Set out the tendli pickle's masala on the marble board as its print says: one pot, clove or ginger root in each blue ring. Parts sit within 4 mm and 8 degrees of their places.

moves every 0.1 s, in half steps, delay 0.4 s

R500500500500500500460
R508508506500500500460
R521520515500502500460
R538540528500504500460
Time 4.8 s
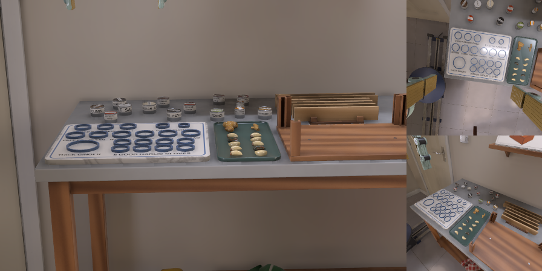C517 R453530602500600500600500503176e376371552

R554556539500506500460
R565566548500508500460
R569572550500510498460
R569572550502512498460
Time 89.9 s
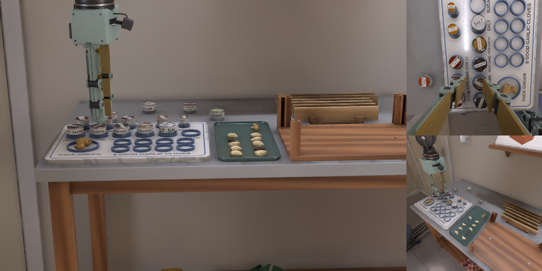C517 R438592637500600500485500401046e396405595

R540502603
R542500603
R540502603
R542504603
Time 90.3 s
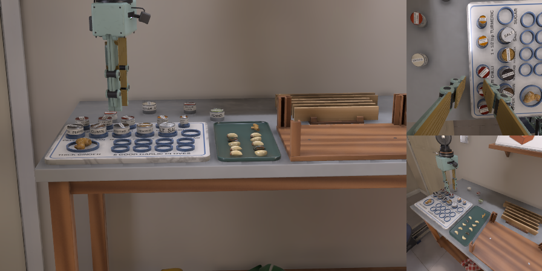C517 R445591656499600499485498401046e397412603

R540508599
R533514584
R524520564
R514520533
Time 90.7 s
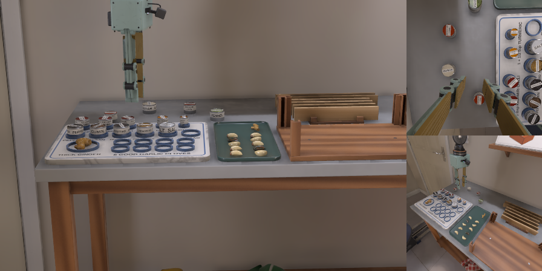C517 R454592680499600498485498401046e399427615

R505516512
hold
hold
hold
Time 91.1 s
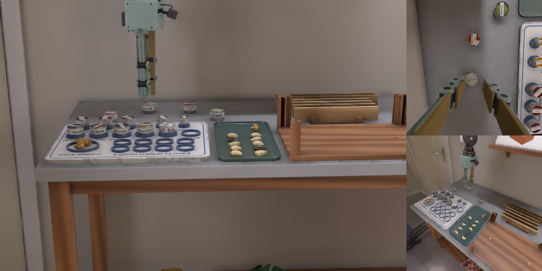C517 R460595693499600498485498401046e401439621

R502518498
R504536498
R504540498
R502526500
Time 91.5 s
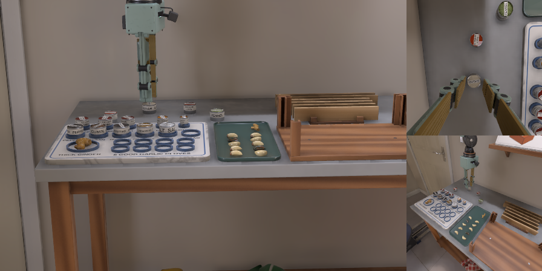C517 R459596693500600500485500401046e401438621

R500512500
R500508500
hold
hold
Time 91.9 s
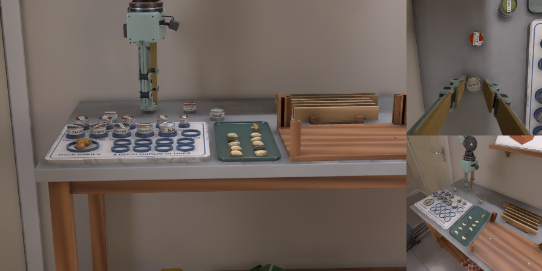C517 R460602693500600500485500401046e403442623

R500500500500500500489
hold
hold
hold
hold
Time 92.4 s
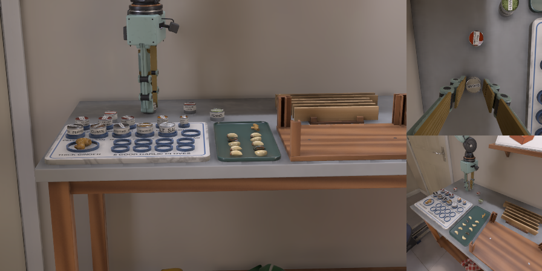C517 R460603693500600500485500401046e403443623

hold
R500490500
R500474500
R500456500
R500444500
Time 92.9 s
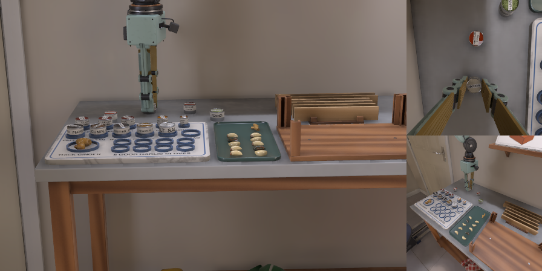C517 R460603693500600500485500401037e403443623

R507448488
R516460465
R530478438
R539488416
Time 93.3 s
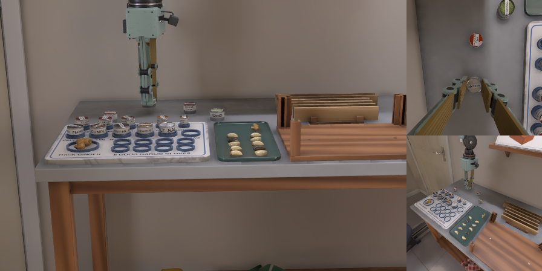C517 R460597693500600500485500401037e402440622

R544496404
R546498401
R546498399
R548500399
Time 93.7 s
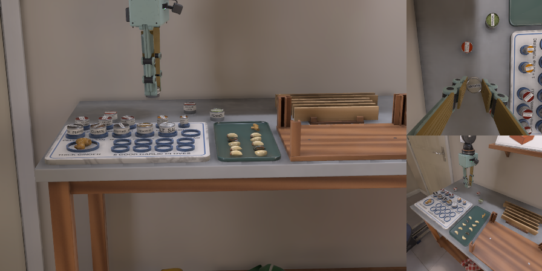C517 R465589682500600501485501401037e404431613

R546500399
R546500401
R546502401
R548502401
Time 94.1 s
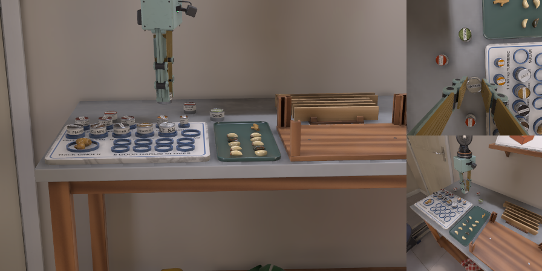C517 R475589661500600501485501401037e411425601

R542506410
R532516428
R521528455
R511538481
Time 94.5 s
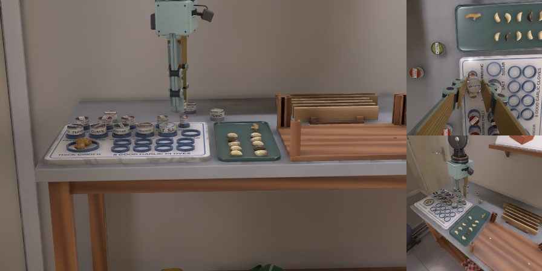C517 R485590641500600501485501401037e418422589

R502532498
R498518502
hold
hold
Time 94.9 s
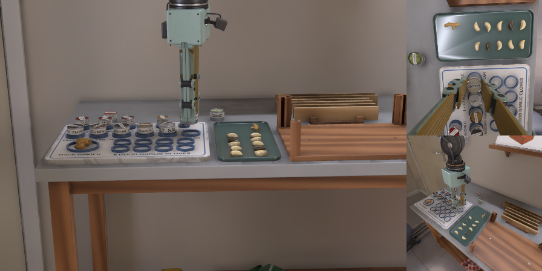C517 R490595630499600501485501401037e424424584

R500500502
hold
hold
R500504500
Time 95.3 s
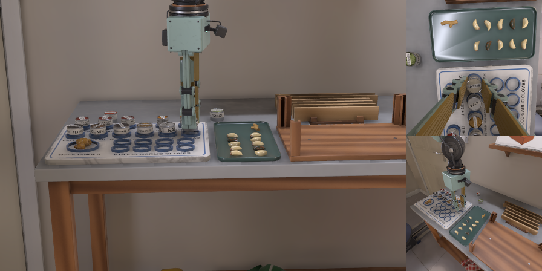C517 R490597630500600500485500401037e424425585

R500508502
R500514502
R500516502
R502510500500500498500
hold
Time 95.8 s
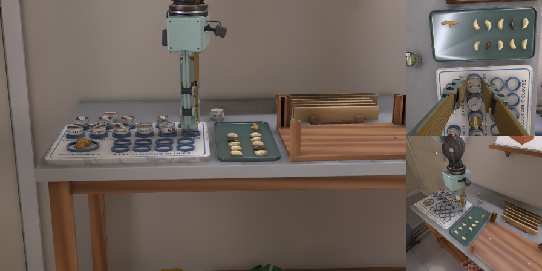C517 R490597630500600500485500401037e424426586

R500502500
hold
R500500500500500500507
hold
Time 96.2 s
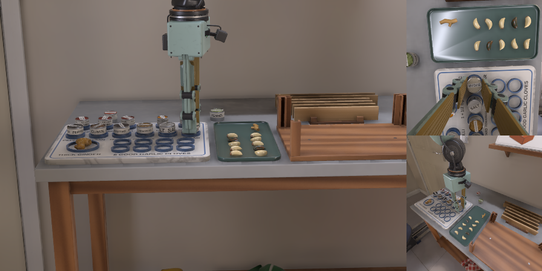C517 R490600630501600500485500401037e425427586

hold
hold
R500496500
R500480500
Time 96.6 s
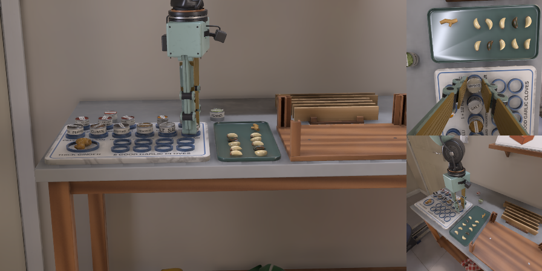C517 R490600630501600500485500401040e425427586

R504462498
R524458497500504502500
R552468495500506502500
R585488493500510502500
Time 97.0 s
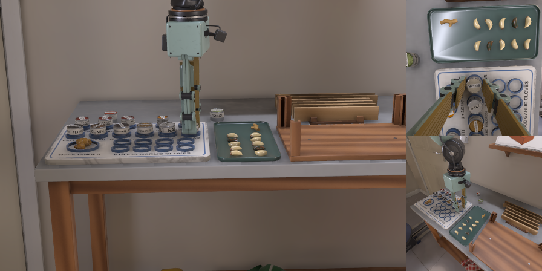C517 R490599630501600500485500401044e424426586

R601498490500512500500
R595514490500512500500
R571524492502508498500
R538530496
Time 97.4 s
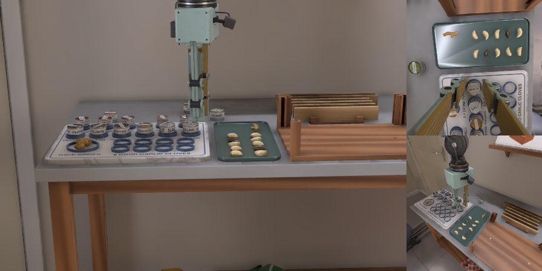C517 R500591630500600500481500402044e427427583

R514528499
R502520502500500496500
hold
hold
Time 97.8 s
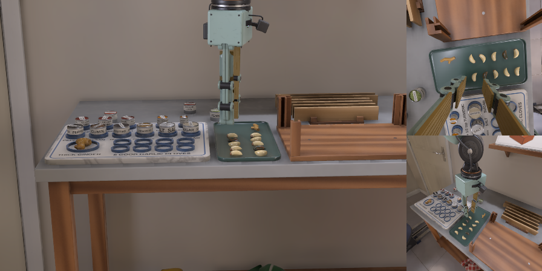C517 R514594628499600500475500403044e434437581

hold
R500500500500500500474
hold
hold
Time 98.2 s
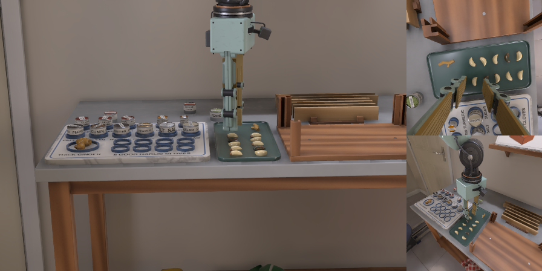C517 R515598628500600500475500403044e435439582

hold
hold
hold
R500508500
